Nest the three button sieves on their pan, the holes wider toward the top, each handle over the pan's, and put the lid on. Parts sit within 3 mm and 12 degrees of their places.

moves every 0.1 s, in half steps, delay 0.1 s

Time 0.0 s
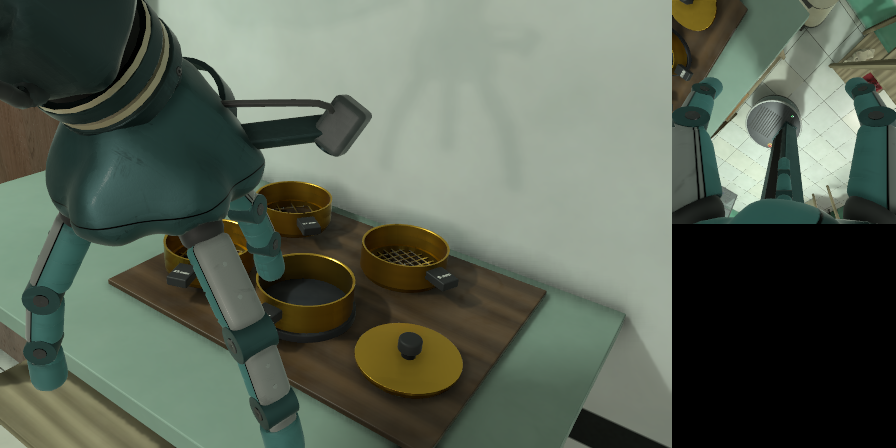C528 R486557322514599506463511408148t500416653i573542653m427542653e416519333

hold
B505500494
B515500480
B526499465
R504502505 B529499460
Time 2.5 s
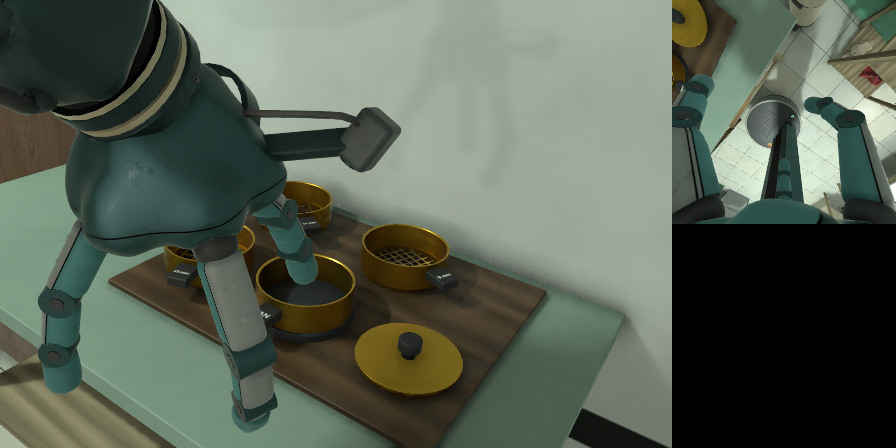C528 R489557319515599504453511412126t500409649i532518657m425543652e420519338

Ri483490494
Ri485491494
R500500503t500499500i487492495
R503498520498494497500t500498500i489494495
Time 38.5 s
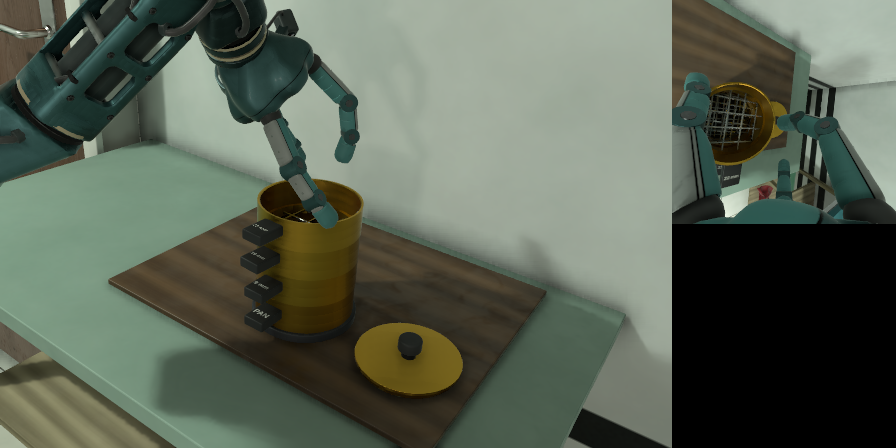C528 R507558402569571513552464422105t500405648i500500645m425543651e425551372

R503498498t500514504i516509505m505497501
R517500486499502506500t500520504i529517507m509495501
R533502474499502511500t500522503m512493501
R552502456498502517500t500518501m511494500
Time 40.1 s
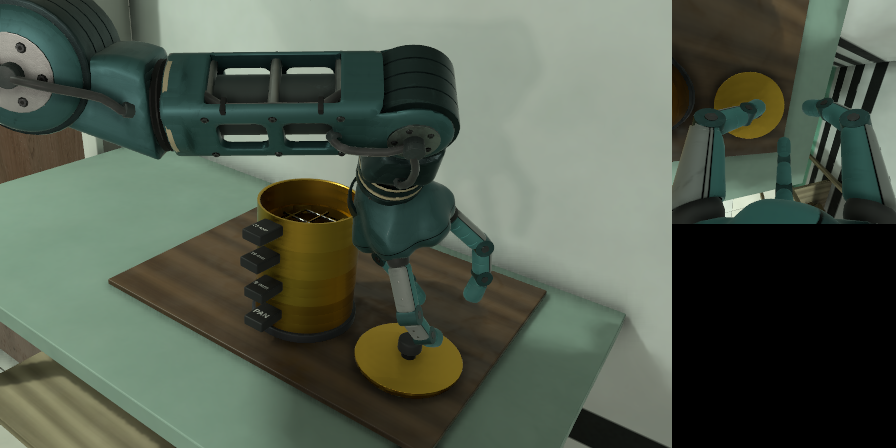C528 R533587379545589507557477421055t500466653i529517653m466520653e451528363

R498510501t500499500i502501500m504498500
Rm502499501
Ri502501501
hold
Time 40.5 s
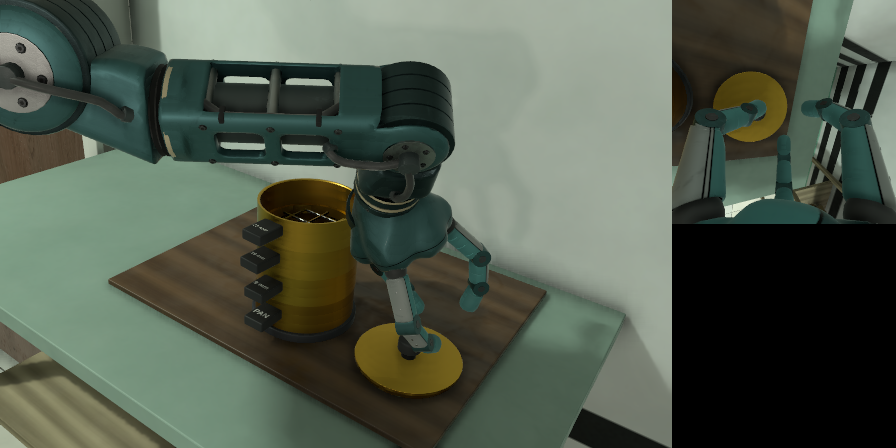C528 R533590380545589507557477421050t500467652i528516652m470518652e451528363

hold
R495508507
R489514512
R486518514
R487518513
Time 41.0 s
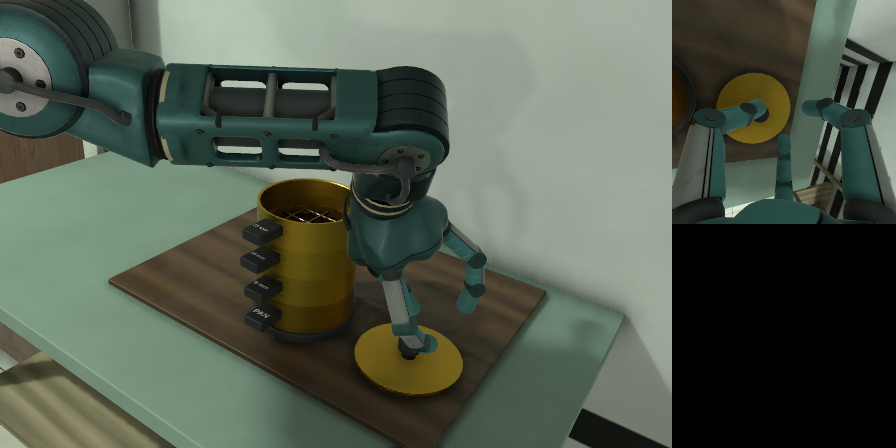C528 R532591381545589507557477421050t500467653i529517652m471517653e450530364

R492528509
R495536504
R500532500
R502520499
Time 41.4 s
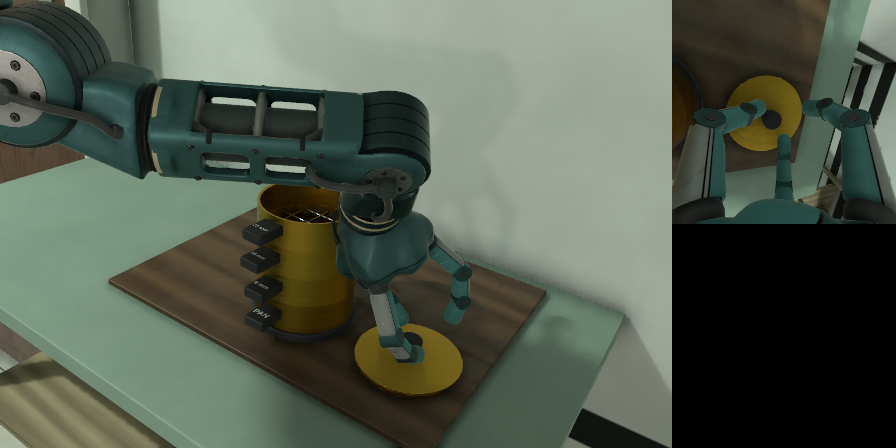C528 R530597383545589507557477421050t500467653i529517652m471517653e449531365

R500508500
hold
hold
hold
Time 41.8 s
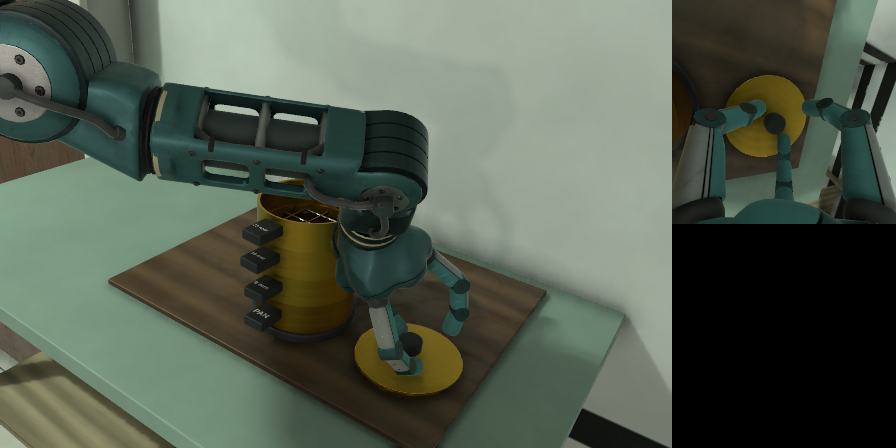C528 R530600383545589507557477421050t500467653i529517652m471517653e450530365

Rt500510500m509495500
Rt500512500m511494500
R500500500m513492498
Rt500504500m514492496
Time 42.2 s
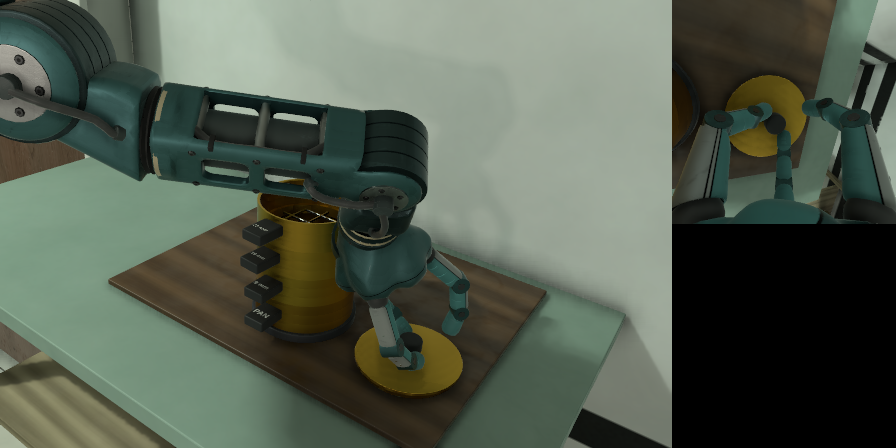C528 R530600383545589507557477421038t500476653i529517652m479512653e450530365

Rt500503499m515492494
Rt500504499m516491493
Rt500506498m517490491
Rt500509497m517490490
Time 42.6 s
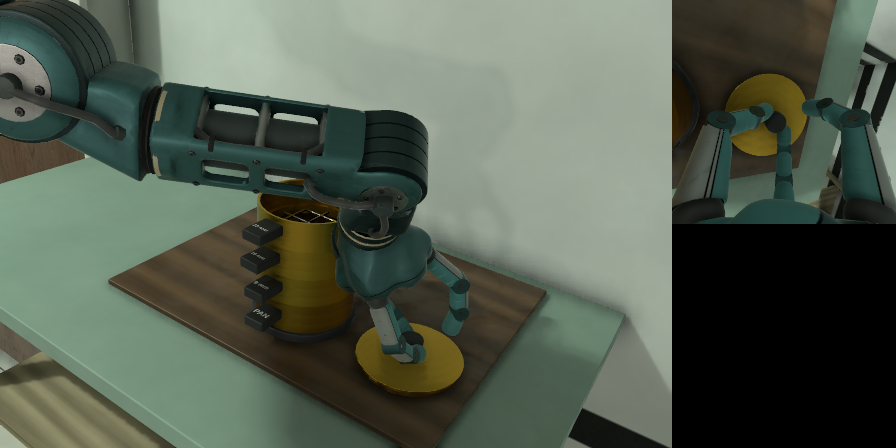C528 R530600383545589507557477421033t500476653i529517652m485509652e450530365

Rt500511496
Rt500514495
Rt500516494
hold
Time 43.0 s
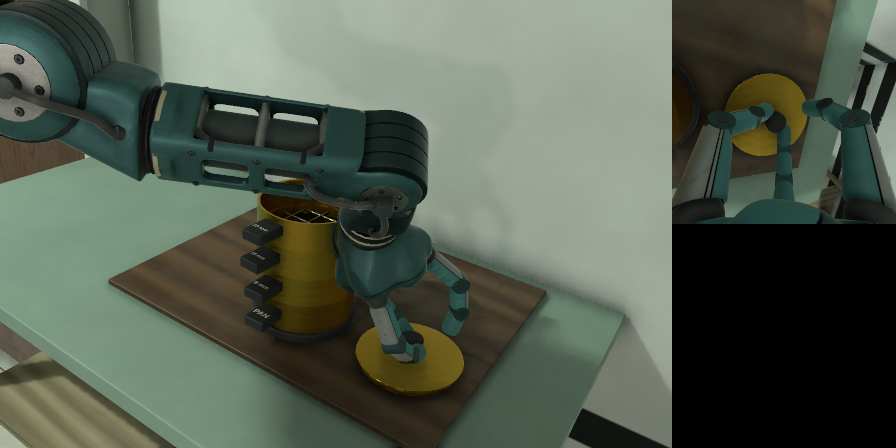C528 R530600383545589507557477421033t500476653i529517652m485508652e450530365

hold
R500492500e503488500
R500476500e503474500
R500460500e501460502
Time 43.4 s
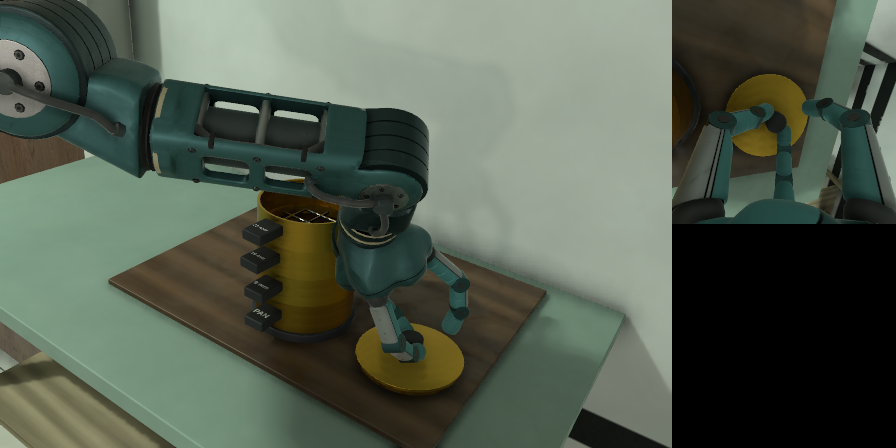C528 R530599383545589507557477421033t500477653i529517652m485509652e450530365

R498448501e498458501
R498440501e497458500
R500444500e498458501
R499456498e500456500
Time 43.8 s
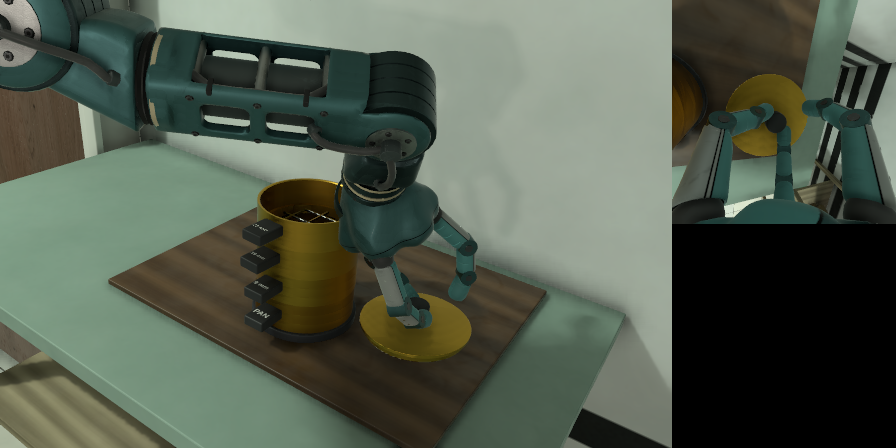C528 R530587383545589507557477421033t500477653i529517652m485509652e450521365

R500458500e502454499
R500454500e500454500
R500456500e503454500
R497466500e503452500
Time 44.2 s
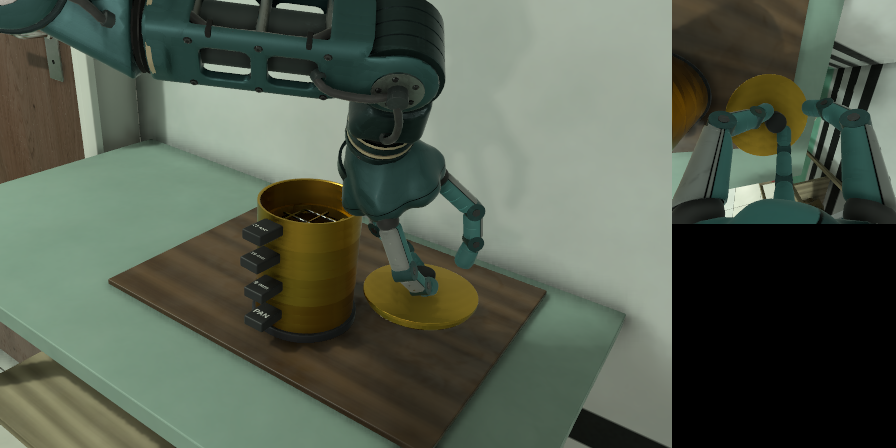C528 R531579383545589507557477421033t500477653i529517652m485509652e450512365

R500482500e506468501
R500494500
hold
hold
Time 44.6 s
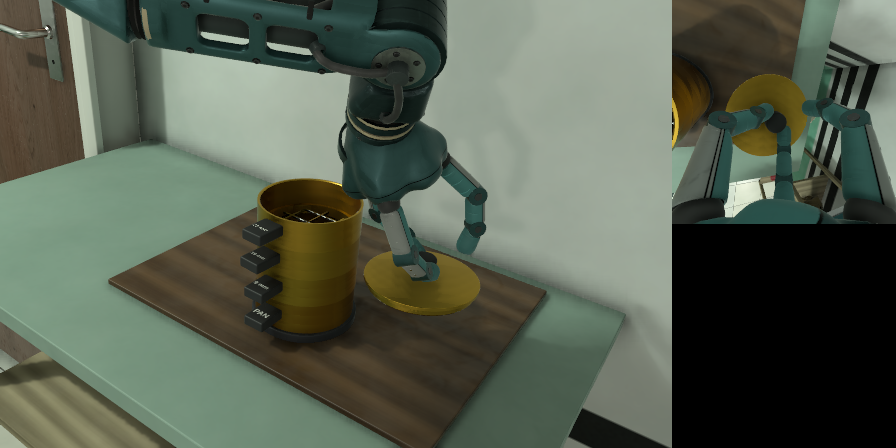C528 R530575383545589507557477421033t500477653i529517652m485509652e450505365

hold
R497478502
R495456504
R489436509
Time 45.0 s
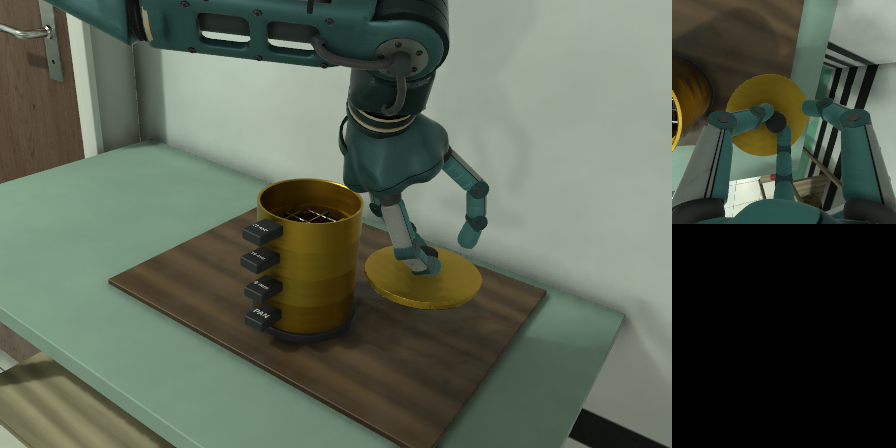C528 R530572383545589507557477421033t500477653i529517652m485509652e449506365

R480428513
R466438522
R454458532
R438478544
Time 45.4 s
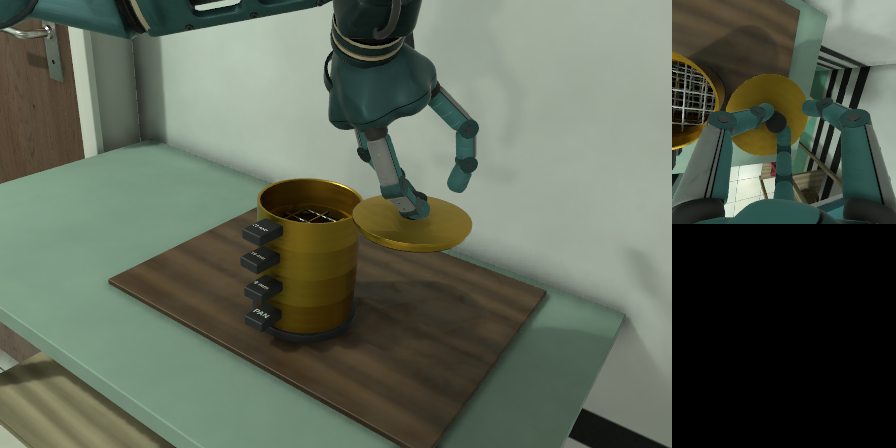C528 R525559386545589507557477421033t500477653i529517652m485509652e444511366

R429490552
R431496548
R441498542
R455500530
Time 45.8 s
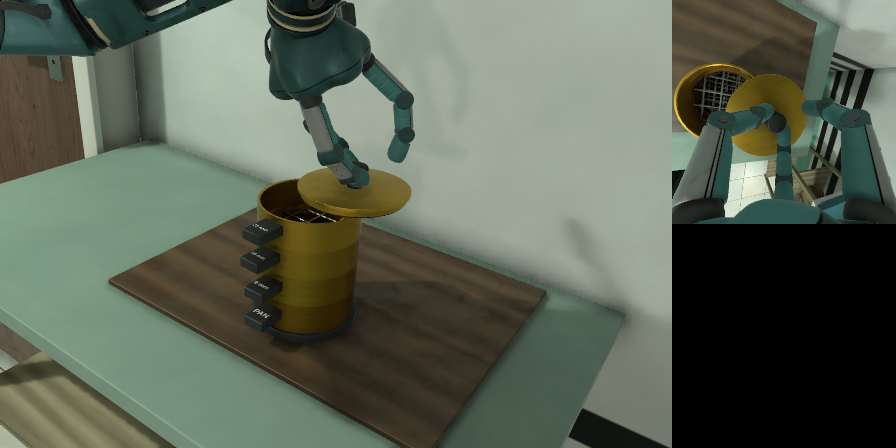C528 R511557396545589507557477421033t500477653i529517652m485509652e433521370

R471502521
R486500511
R494500505501500502500
hold
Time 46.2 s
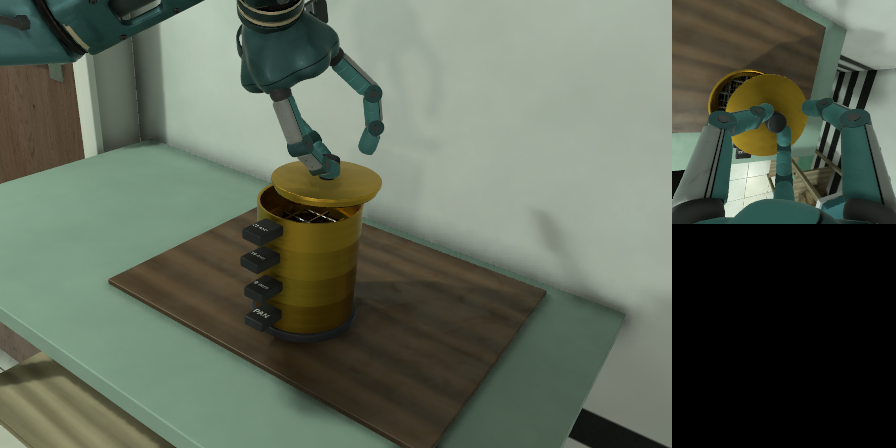C528 R505557400545589507557477421033t500477653i529517652m485509652e428524372

hold
R500498500
hold
R498498501
R489502509
R481508515501500502500
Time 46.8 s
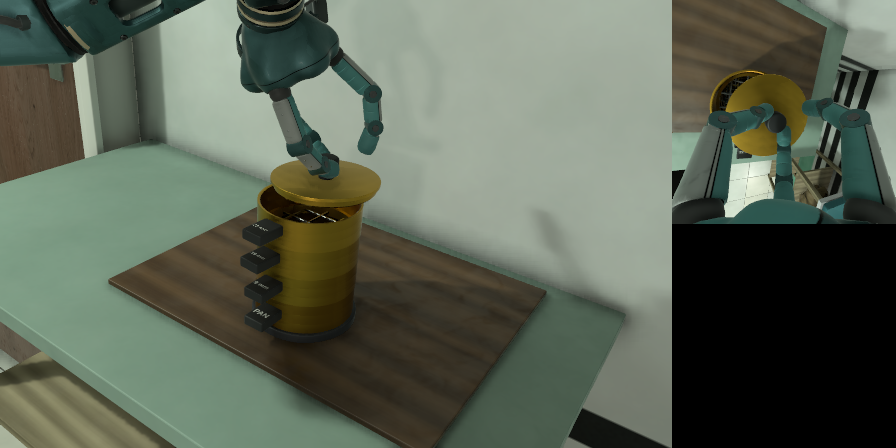C528 R505557401545589507557478421033t500477653i529517652m485509652e428524372

R481510515
R487510513503500500500
R492514506
R497516502
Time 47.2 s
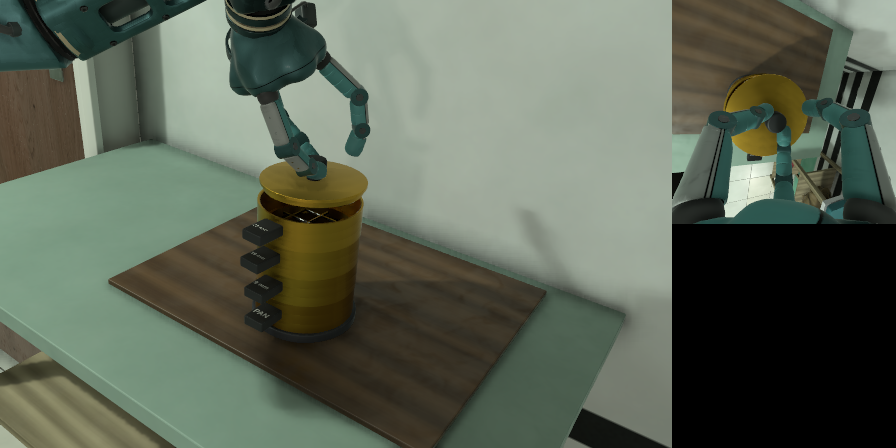C528 R502559403544589508557479421033t500477653i529517652m485509652e425526373

R500516500
R500516500
R499516498
R500512500
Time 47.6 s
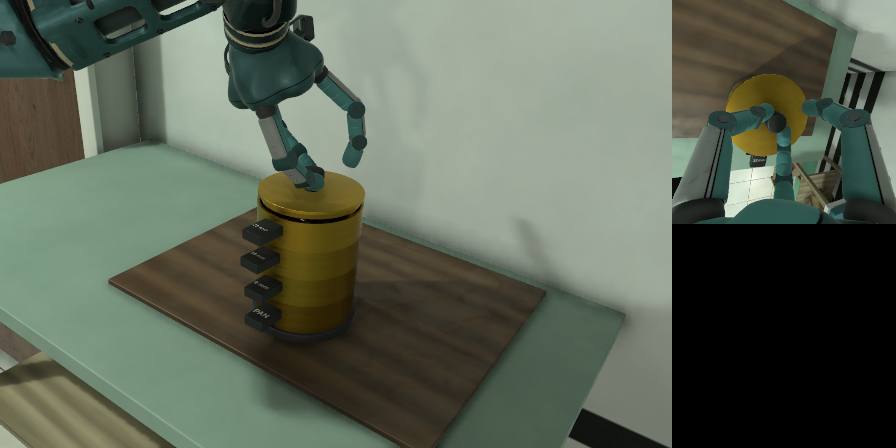C528 R502563404544589509557479421033t500477653i529517652m485509652e424527373

R500506500
hold
hold
Rt500483499m491505499
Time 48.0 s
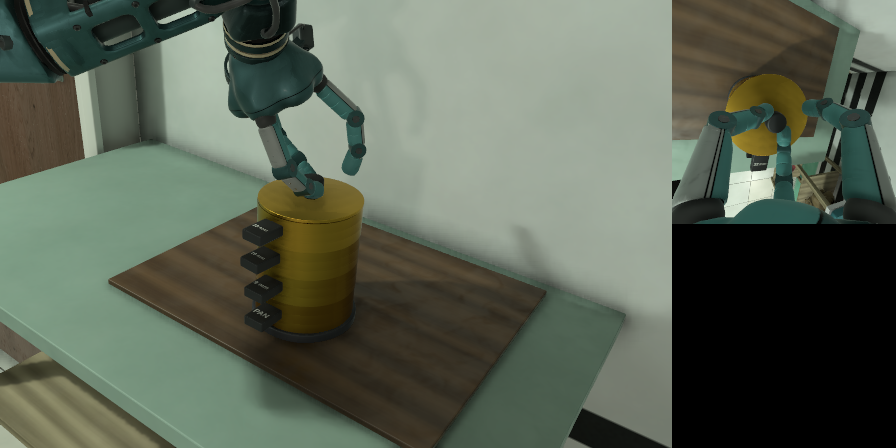C528 R502565404544589509557479421033t500477653i529517652m485509652e424527373

Rt500487498m492505498
Rt500488497m492505498
Rt500489499m488507500
Rt500495501m490506502
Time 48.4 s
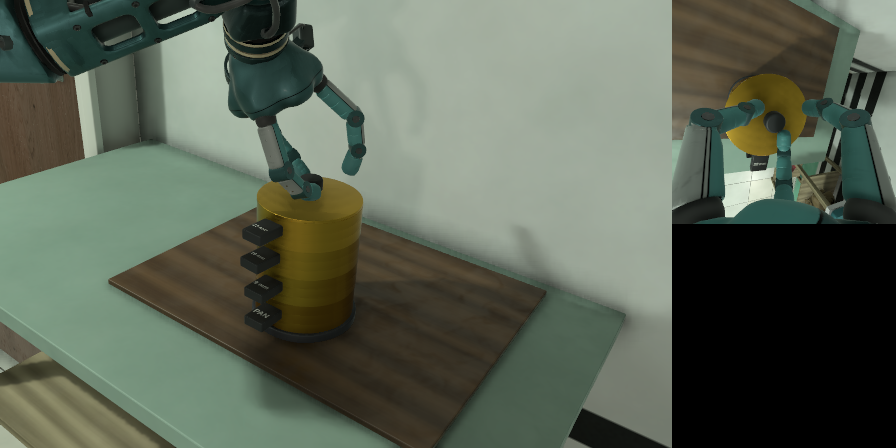C528 R502565404544589509557479421046t500464651i529517652m478512650e424527373

Rt500499502m494504503
Rm498501502
hold
Rt500501500
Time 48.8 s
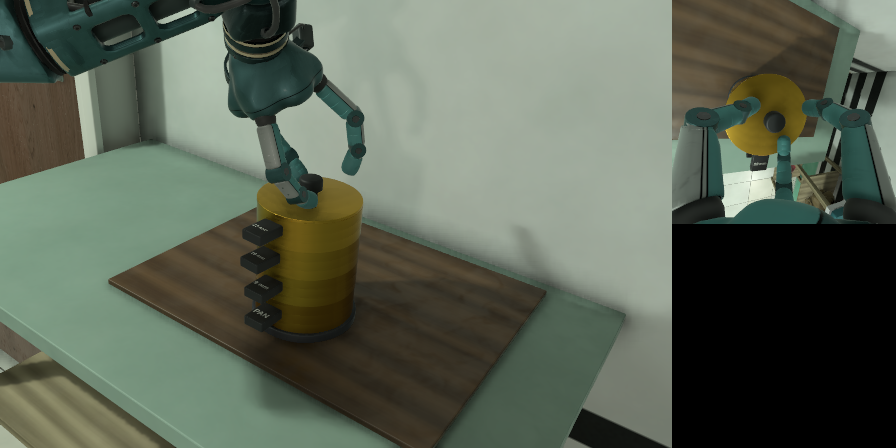C528 R502565404544589509557479421056t500460653i529517652m469518652e424527373

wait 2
R499482498t500497500i508505500m494504500
R496464498t500491500i513507500m489506500
R486454496502500496500t500486500i516509500m485509500
R473456491501500492500t500484500i516509500m484509500
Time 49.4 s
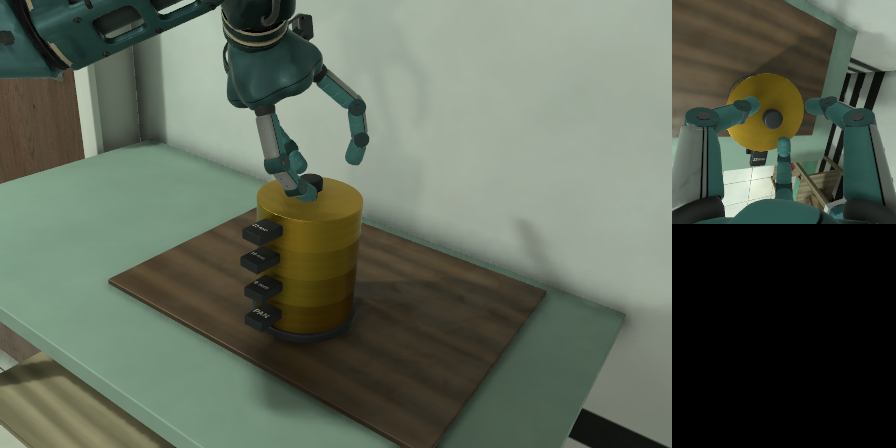C528 R501561404544589509557479421066t500457653i535520652m465520653e424527373

R451464483502500486500t500483500i516509500m484509500
R434470478503500482500t500485500i515508500m486508500
R429476478505500481500
R433480479503500482500
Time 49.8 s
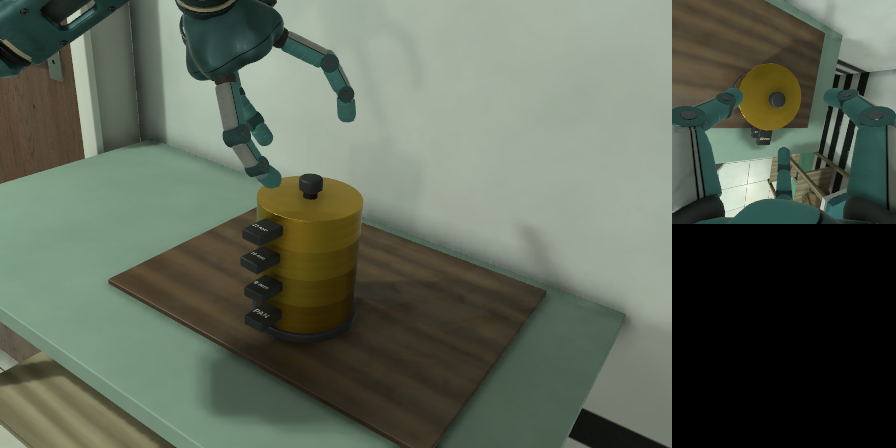C528 R492553401553584510555475420109t500436653i554531653m446531653e414532370

R445486482503500485500
R458488485503500488500
R473492491501500492500
R483496495
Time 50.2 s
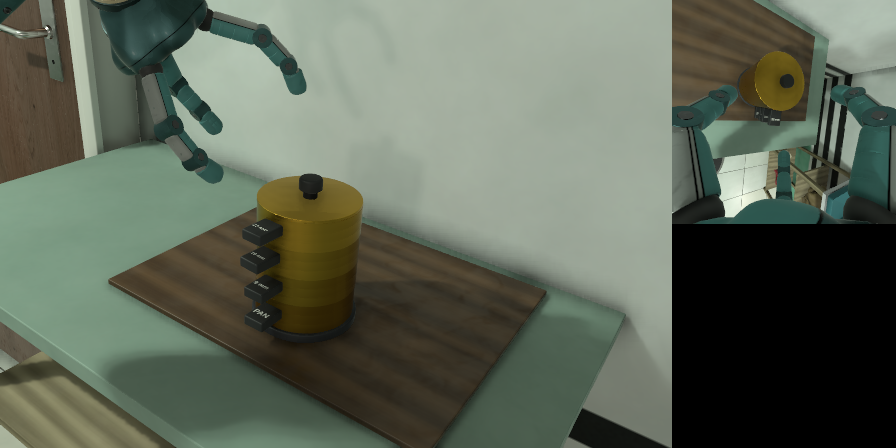C528 R481549397562578512552471420119t500432653i559534653m442534653e399536367

R493498498499500498500
hold
hold
hold
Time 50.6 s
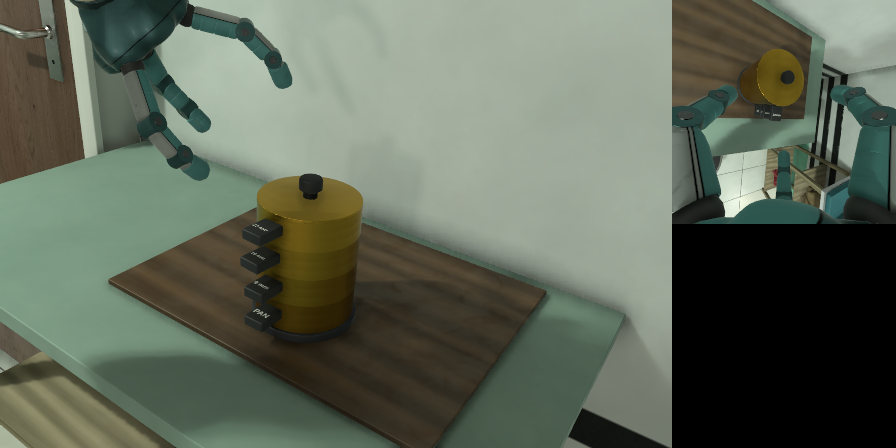C528 R478548396564576512551469420119t500432653i559534653m442534653e396537367

hold
hold
hold
hold
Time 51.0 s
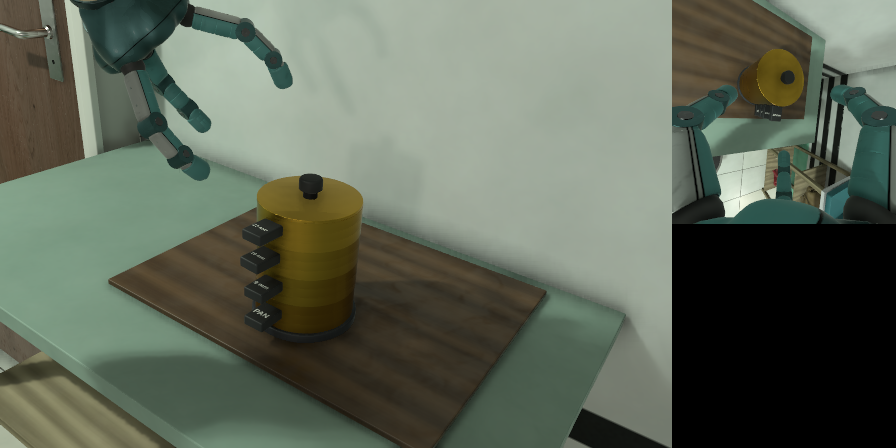C528 R478548396564576512552470420119t500432653i559534653m442534653e396537367

hold
hold
hold
hold
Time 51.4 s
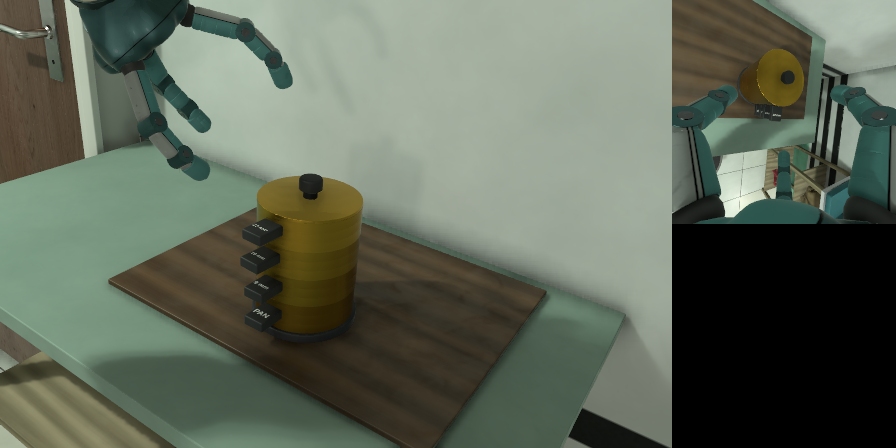C528 R478548396564576512552470420119t500432653i559534653m442534653e396537367

done
